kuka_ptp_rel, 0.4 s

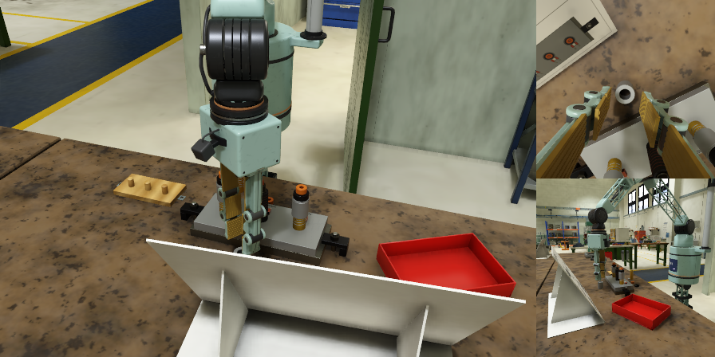R joints -20 54 82 0 44 -124, 888 306 85, 0 0 -100, -59 -81 0, 46. Torso joints 222. Camera 1493 550 624, -80 -26 -54, -32 95 1

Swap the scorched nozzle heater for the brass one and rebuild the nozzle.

PTP_REL {A1 -1.14, A2 -7.36, A3 6.66, A4 -0.32, A5 0.63, A6 -0.01}
